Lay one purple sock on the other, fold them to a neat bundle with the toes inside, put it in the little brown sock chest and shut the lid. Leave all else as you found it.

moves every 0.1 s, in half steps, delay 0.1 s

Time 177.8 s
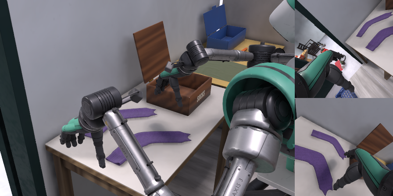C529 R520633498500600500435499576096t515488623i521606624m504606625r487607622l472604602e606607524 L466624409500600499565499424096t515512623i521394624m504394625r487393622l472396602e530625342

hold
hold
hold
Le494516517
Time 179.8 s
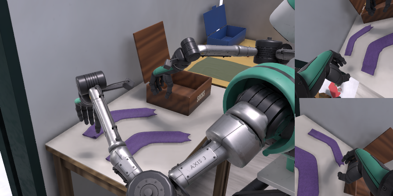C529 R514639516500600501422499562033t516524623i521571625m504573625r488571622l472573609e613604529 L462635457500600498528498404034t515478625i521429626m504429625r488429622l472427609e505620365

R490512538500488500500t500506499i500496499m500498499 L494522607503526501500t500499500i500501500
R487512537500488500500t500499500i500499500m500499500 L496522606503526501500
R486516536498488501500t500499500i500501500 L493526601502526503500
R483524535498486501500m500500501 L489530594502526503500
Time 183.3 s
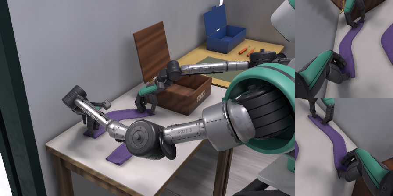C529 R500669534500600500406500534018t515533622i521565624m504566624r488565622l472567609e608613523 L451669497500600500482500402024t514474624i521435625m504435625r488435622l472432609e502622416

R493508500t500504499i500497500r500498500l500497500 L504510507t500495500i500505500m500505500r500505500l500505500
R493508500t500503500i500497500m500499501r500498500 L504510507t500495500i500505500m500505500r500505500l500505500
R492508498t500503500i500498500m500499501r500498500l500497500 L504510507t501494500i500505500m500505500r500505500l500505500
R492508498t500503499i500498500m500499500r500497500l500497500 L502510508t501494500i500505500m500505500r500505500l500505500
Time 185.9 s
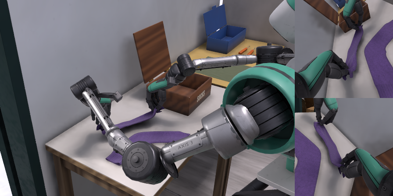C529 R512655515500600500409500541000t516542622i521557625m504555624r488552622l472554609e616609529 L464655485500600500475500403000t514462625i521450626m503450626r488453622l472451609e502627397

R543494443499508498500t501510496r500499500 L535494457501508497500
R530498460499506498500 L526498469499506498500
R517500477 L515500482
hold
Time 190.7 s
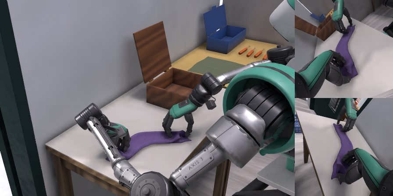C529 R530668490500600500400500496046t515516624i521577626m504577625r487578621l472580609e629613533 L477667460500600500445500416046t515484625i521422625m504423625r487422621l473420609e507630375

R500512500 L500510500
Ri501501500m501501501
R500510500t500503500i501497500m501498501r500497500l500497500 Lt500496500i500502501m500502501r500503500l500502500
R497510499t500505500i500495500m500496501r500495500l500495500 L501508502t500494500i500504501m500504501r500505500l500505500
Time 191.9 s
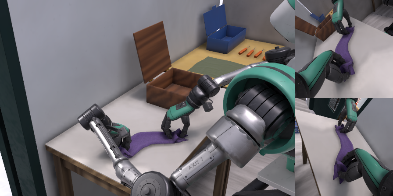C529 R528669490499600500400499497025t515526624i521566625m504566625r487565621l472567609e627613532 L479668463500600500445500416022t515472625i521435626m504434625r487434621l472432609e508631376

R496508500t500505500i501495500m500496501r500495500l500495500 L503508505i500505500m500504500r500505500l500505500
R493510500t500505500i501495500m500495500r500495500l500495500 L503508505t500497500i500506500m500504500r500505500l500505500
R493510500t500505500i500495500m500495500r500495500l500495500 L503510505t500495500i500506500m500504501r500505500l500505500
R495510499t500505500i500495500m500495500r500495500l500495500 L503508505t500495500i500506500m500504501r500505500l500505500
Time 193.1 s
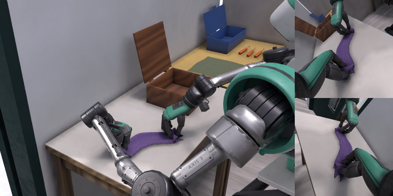C529 R525669490499600500400499496002t515535626i521552626m504552626r487547622l472549609e624613531 L480668465500600500445500416003t514468626i521449626m504449626r487452622l473451609e508631378

Rt502527489i499487494m501494497
R498504501
R495496499
R486480496t502525490
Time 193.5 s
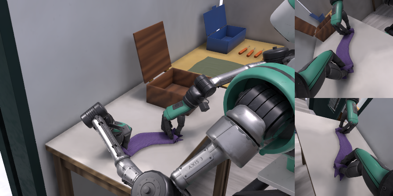C529 R525669490500600500400500496000t515538625i523552626m504552625r487547622l472549609e624613531 L480668465500600500445500416002t512465625i516448626m504448625r487453622l473451609e508632377

R477460497i496487495
R466450497
R455452494
R443464493499502498500
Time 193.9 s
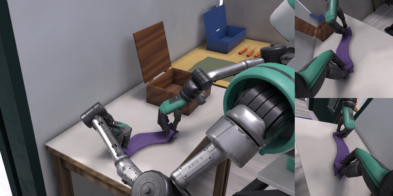C529 R521661489500600500400500496000t514539625i521553626m504552625r487547622l472549609e620610531 L480668465500600500445500416002t512464625i516448626m504448625r487453622l473451609e508631377

R435480491
R435502491
R438520492
R446532494
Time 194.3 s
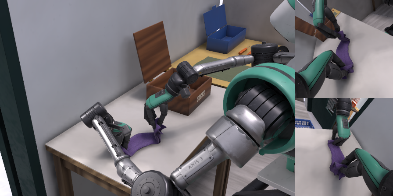C529 R508656487501600499400501497000t514539625i520553626m504552625r487547622l472549609e608607525 L480668465500600500445500416002t512464625i517448626m504448625r487453622l473451609e508631377

R458538494501500502500
R472534495
R483526498
R490516499t503520492i500489495m500496498r500502500l500502500
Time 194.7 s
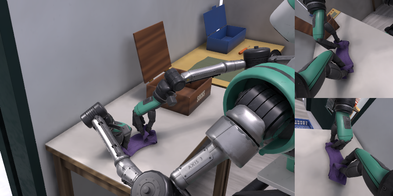C529 R499663486501600499400501497000t514539625i520553626m504552625r487547622l472549609e601609519 L480668465500600500445500416002t512464625i517448626m504448625r487453622l473451609e508631377

Rt502507496i501501499m500503499r500507500l499505500
Rt501494499i500509499m500511500r499519502l499516501
Rt501489500i500514500m500512500r500513500l500515500
Rt501487501i499511499m500510500r501507499
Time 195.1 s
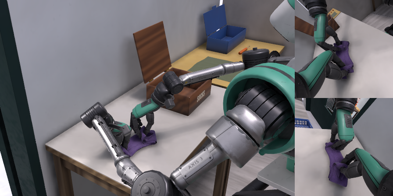C529 R497664486500600500400500497003t514539623i521556626m504557625r487556622l471556610e600610518 L480668465500600500445500416002t512464625i517448626m504448625r487453622l473451609e508631377

Rt500493501i500505500m500504501r501504499l501505499
Rt500498500i500499500
Ri500499500r500503500l500502500
R501498502t500497500i500503500m500503500r500505500l500504500
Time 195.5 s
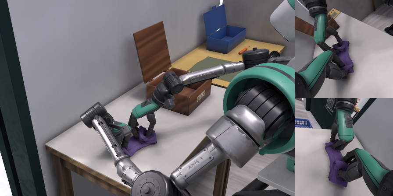C529 R497664486500600500400500497024t515527624i521566625m504566626r488565622l472567609e600610518 L480668465500600500445500416002t512464625i517448626m504448625r487453622l473451609e508631377

R503488501r500504500l500504500
R504474502
R506464503
R505464501
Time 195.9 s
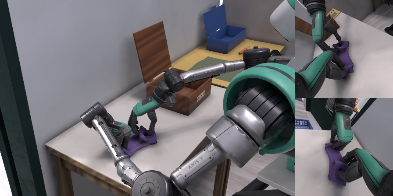C529 R498661486500600500400500497029t515525624i521569625m504569626r488570622l472571609e601608519 L480668465500600500445500416002t512464625i517448626m504448625r487453622l473451609e508631377

R505472501
R503484501
R500496500
hold
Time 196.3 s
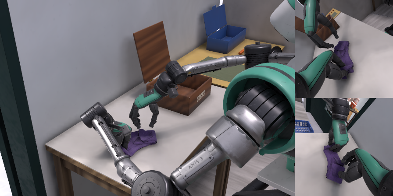C529 R499654486500600500400500497030t515524624i521569625m504569626r488570622l472572609e602605521 L480668465500600500445500416002t512464625i517448626m504448625r487453622l473451609e508631377

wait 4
R498504501
hold
R498504501
hold
hold
hold
R507498512500504500500t500495500i500505500m500505500r500505500l500505500
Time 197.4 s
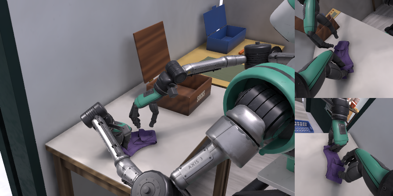C529 R499654486500600500400500497030t515524624i521569625m504569626r488570622l472572609e602605521 L480668465500600500445500416002t512464625i517448626m504448625r487453622l473451609e508631377

R519494529500510500500t500490500i500510500m500511500r500510500l500511500 L500506500
R532486551500516500500t500485500i500515500m500515500r500513500l500515500 L504498502500502500500
R543478567500522500500t500483500i500516500m500516500r500514500l501512500e549492537 L506486506500504500500
R552472579502526499500t500482500i500517500m500517500r500517500l501511498e557490539 L510466513500506500500
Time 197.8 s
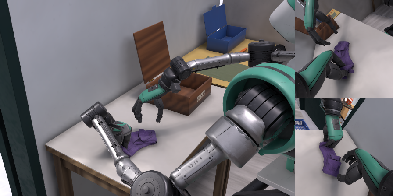C529 R504652494500600500400500506055t515512624i521582626m504583626r488582622l472586609e606604525 L481667465500600500445500417002t512464625i517447626m504447625r487453622l473451609e508631377

R558474582501528497500t500482500i500517500m500517500r500518500l500511496 L515450519500510500500
R557472583500528500500t500484498i500515498m500516499r500514500l500510496 L525444527500514500500
R557474583500528500500r500509499l500508496 L530448536500518500500
R555474579501528497500r500506499l499507496 L537460545500524500500
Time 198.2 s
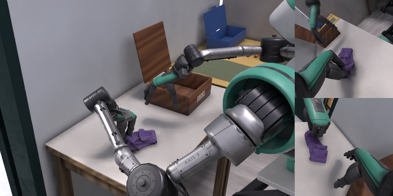C529 R516645512499600500404500527096t515490623i521603625m504604626r487603622l473598605e619602533 L485657470500600500438500422002t513464625i517447626m504447625r487453622l473451609e505630382

R549476573501526497500m500501500 L543478551500528500500
R536482555500518500500 L544502553500528500500
R524490537500512500500 L542520550500524500500
R511496519 L536530539500516500500
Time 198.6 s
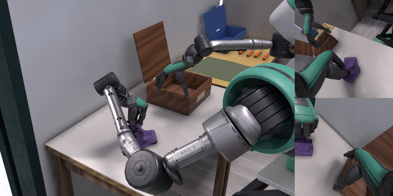C529 R526640526500600500409500542096t515487623i521602626m504607625r487607621l472601604e630599537 L494654481500600500424500435002t513464625i517447626m504447625r487453622l473451609e504630394

L527534531500508500500
L516530521
L510520510t504474490i503516494l499499500
L505512504t503484494i504508497m500498499r499492501l498494501
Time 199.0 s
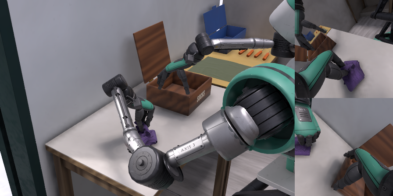C529 R527640527500600500410500544096t515487623i521602626m504606625r487607621l472601604e632599538 L498660487500600500420500440002t513464625i517447626m504447625r487453622l473451609e506632401

Lt502504498i503490500m500485500r499481501l497480502
L500502500t500519499i501480500m500481500r500474500l500474500
Lt500523500i500478499r501482500
Lt500517500i500484499m500488500r501491499
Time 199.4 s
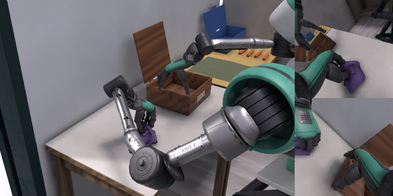C529 R527640527500600500410500544096t515487623i521602626m504606625r487607621l472602604e632599537 L499660487500600500420500440027t515474624i521433626m504431625r487431622l471429611e506632401

Lt500506500i500494499r501494499l501494499
hold
Lt500499500
hold
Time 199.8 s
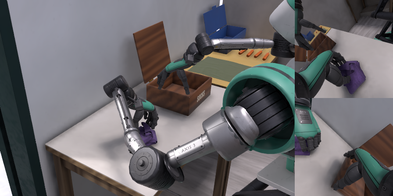C529 R527640527500600500410500544096t515487623i521602626m504606625r487607621l472602604e632599537 L499660487500600500420500440046t515484624i521423625m504422625r488423621l472420609e506632401

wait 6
L499504498
L498506497
L495506496
L495506496
L497506495
